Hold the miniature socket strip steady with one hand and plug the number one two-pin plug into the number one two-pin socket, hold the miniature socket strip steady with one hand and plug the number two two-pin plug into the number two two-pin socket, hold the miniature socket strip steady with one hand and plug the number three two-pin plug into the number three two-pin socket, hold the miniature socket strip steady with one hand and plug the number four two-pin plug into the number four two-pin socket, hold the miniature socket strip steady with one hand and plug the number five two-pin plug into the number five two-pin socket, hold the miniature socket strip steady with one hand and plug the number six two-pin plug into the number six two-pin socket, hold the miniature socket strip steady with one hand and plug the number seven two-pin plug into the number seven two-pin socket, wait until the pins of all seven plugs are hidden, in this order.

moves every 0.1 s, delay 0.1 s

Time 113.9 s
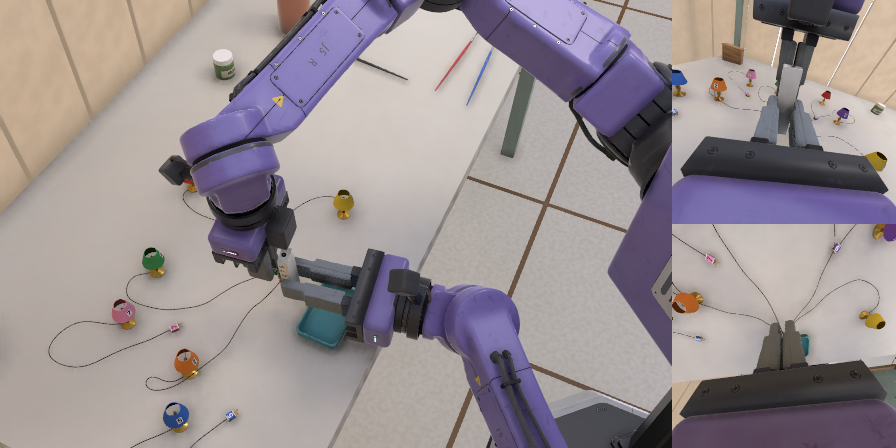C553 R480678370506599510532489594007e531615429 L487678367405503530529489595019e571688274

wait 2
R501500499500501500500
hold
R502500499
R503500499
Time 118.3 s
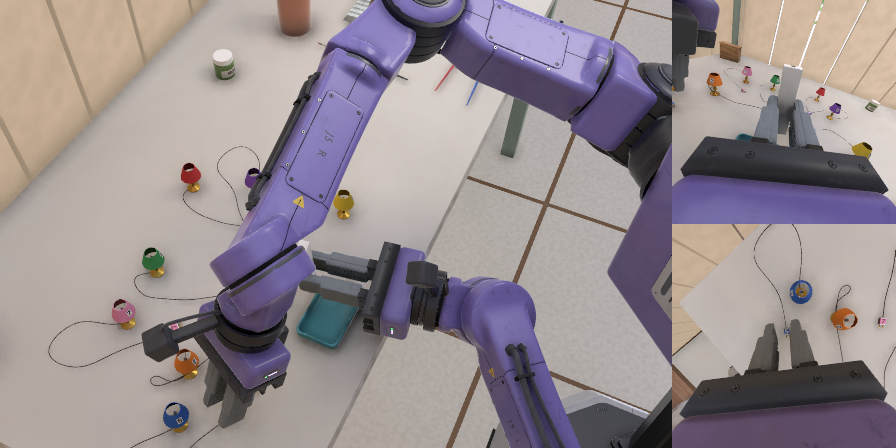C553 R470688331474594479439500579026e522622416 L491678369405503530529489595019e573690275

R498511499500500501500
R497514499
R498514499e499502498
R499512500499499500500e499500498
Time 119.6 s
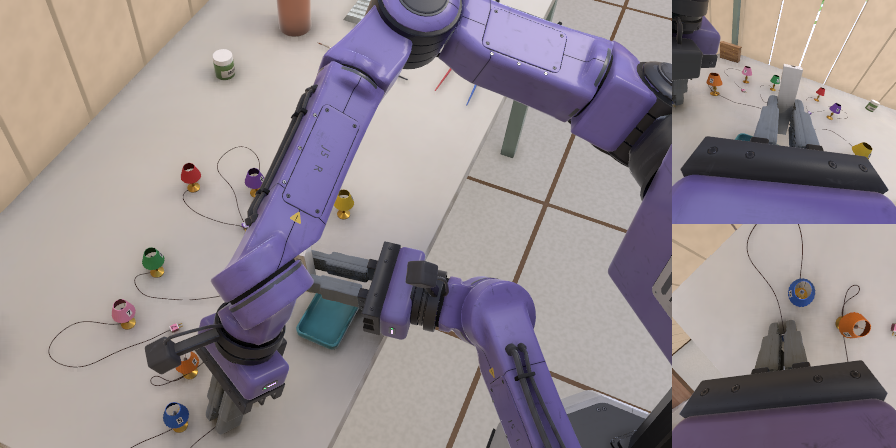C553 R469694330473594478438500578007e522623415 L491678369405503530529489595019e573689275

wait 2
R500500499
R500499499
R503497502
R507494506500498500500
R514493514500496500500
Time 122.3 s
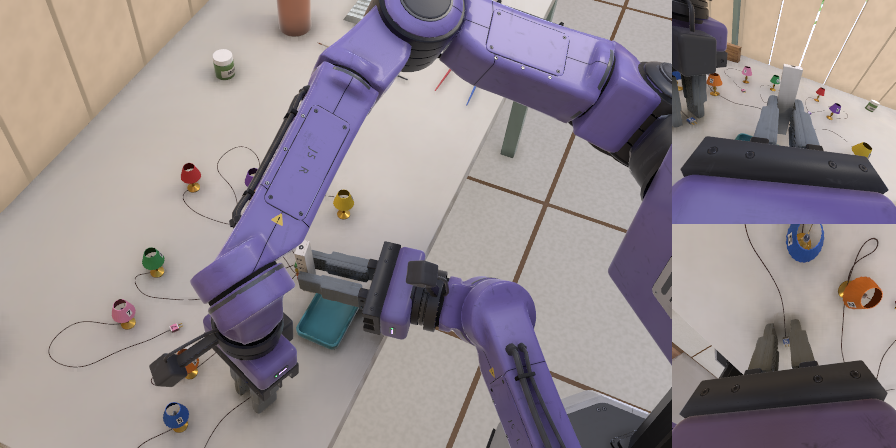C553 R478695338497600497431500572020e521621410 L491678369405503530529489595019e573689275

hold
hold
R500502500500500500480
hold
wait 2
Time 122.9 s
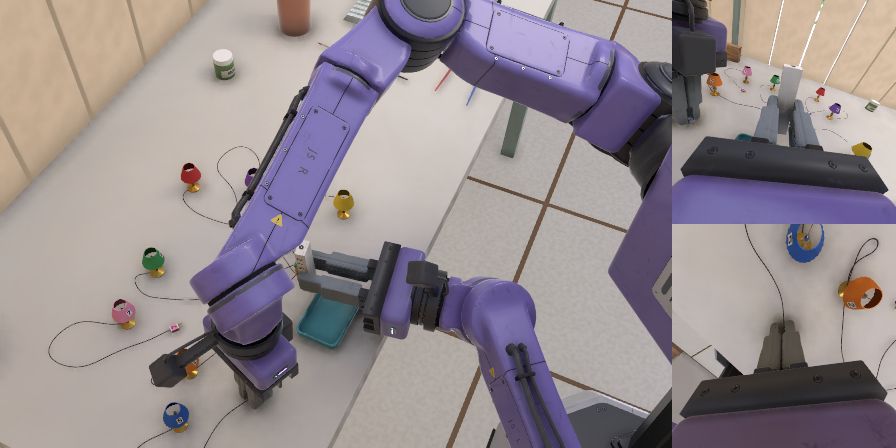C553 R478695338497600497431500572007e521621410 L491678369405503530529489595019e573689275

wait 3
R500501500
R500500500
R500494500
R500487501500501500500 L499500500
R499478504500506501500 L496500498
R498474509501512500500e507485503 L491499495
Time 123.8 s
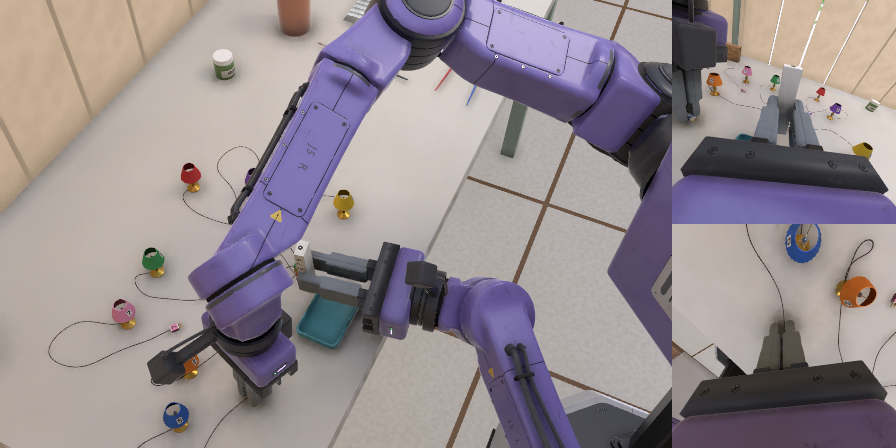C553 R478692339497600497432500573007e522619411 L491678369405503530529489595019e573689275

R495474516503522500500 L488499493
R494478522504529500500 L487500493
R492481526504535500500 L491500495
R492482528504537500500
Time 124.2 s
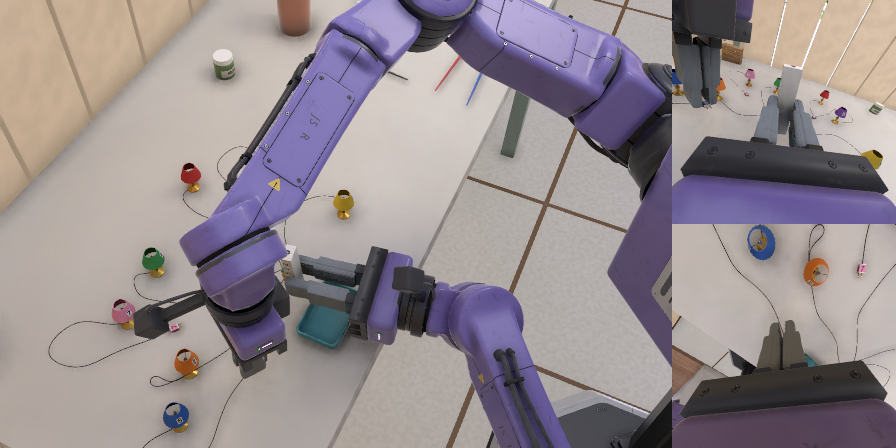C553 R476684345496600501457497590007e525615413 L487678367405503530529489595019e572689274

R492482529505538500500e504497510
R493483528505538500500e503499509
R494484527505538500500
R495486525505536500500
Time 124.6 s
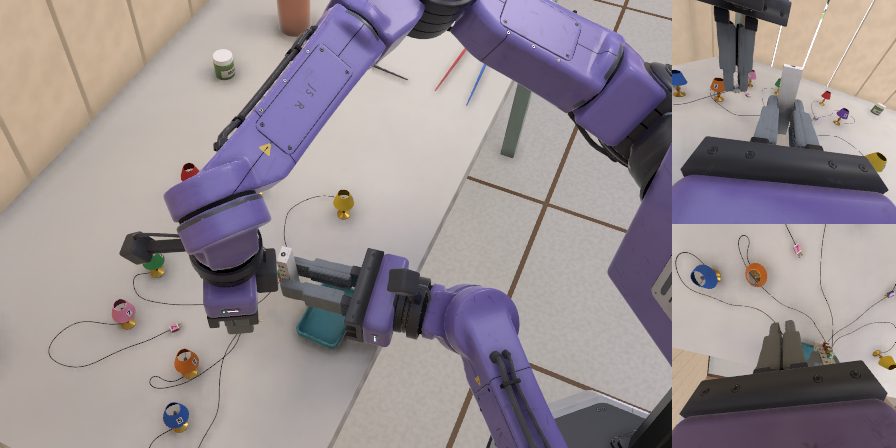C553 R474678355498600508501492600007e526614417 L486678367405503530529489595019e572688274

R500491520504529500500
R504496514503522500500
R507501507
R508504502501506500500
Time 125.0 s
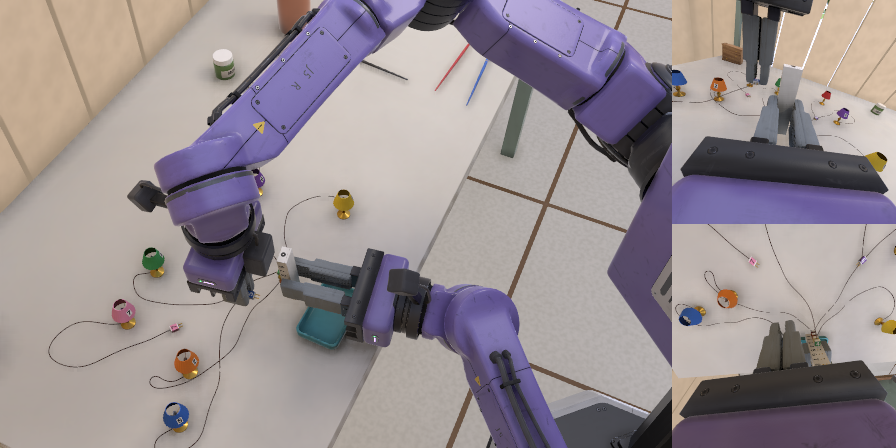C553 R474676361501599511530489595007e527613419 L486678367405503530529489595019e572689274

hold
hold
hold
hold
R503499506499500499500
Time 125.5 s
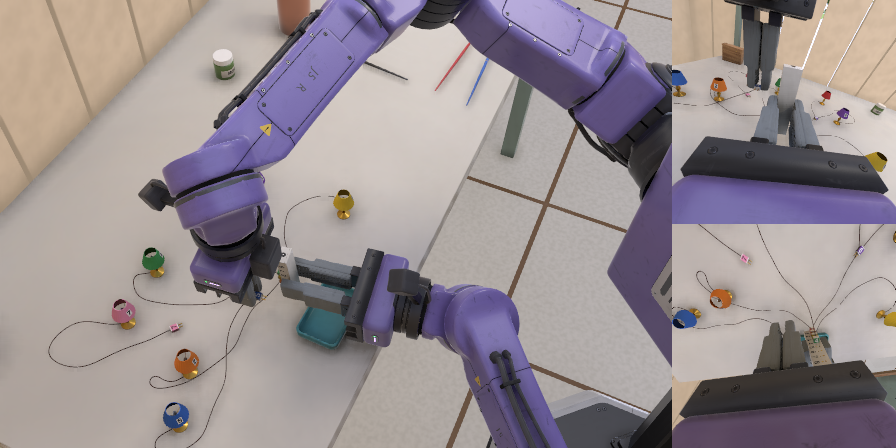C553 R476677361501599512531488594007e527613419 L486678367405503530529489595019e572689274

R506499512
R509498520
R511497524500500499500
R509497522
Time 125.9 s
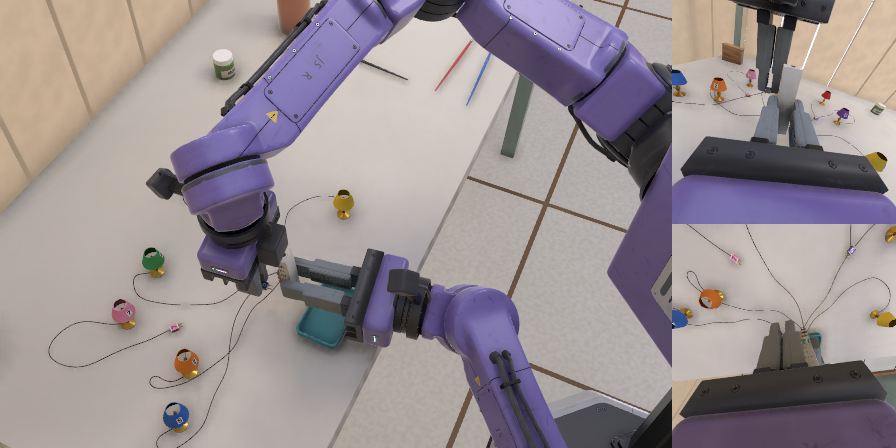C553 R478676366502599511531489594007e530614425 L486678367405503530529489595019e572689274

R506498515500500499500
R503499508
hold
hold
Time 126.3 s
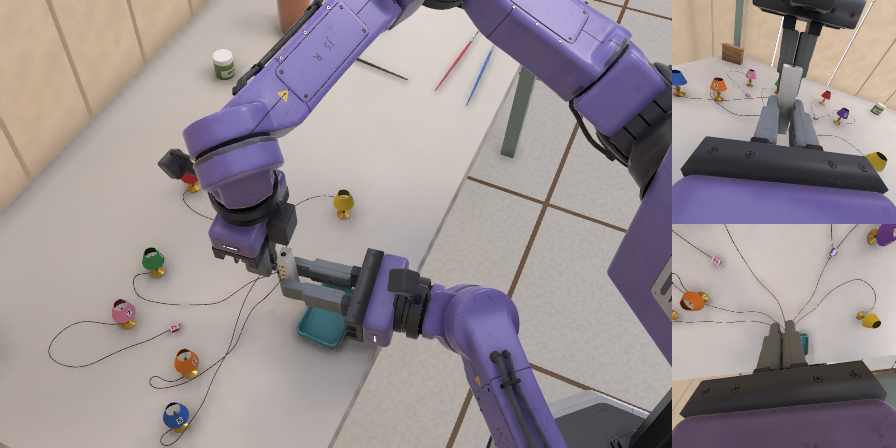C553 R480676370503599511531489594007e531614429 L486678367405503530529489595019e572689274

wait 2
R501500499500501500500
R502500499
R503500499
R504500499
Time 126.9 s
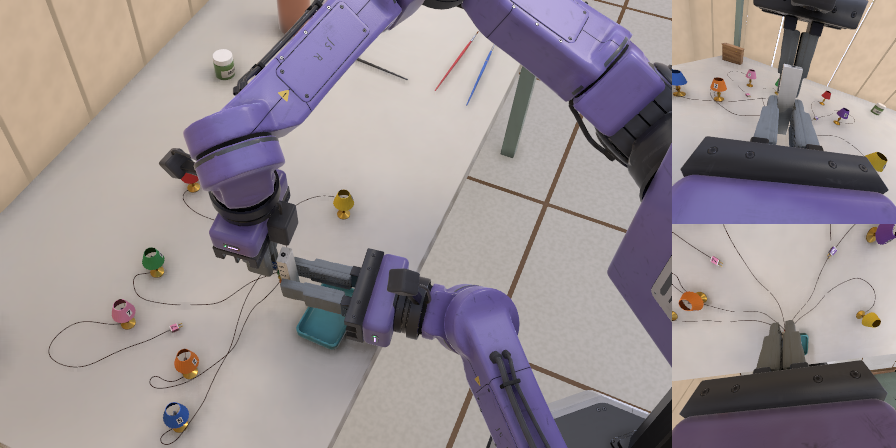C553 R480676370503599511532489594007e531614429 L487678367405503530529489595019e572689274

R505500498
R505500498
R506500498
R506499498
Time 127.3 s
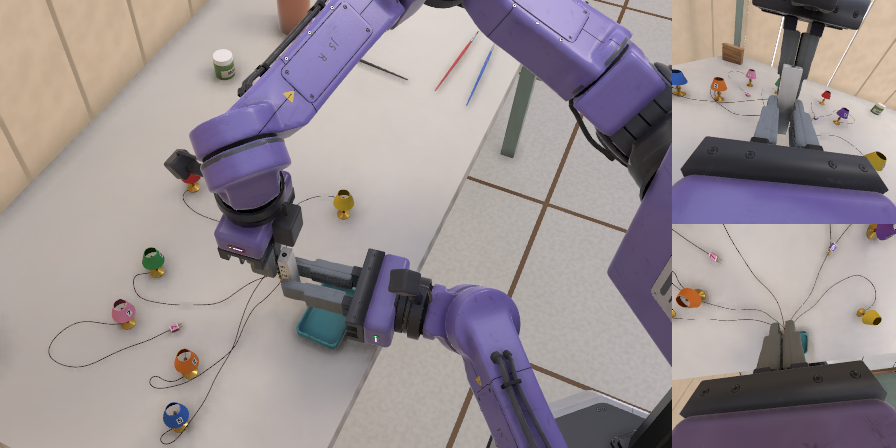C553 R482676370502599511532489594007e532614429 L487678367405503530529489595019e572689274

R505500498
R504500498
hold
hold
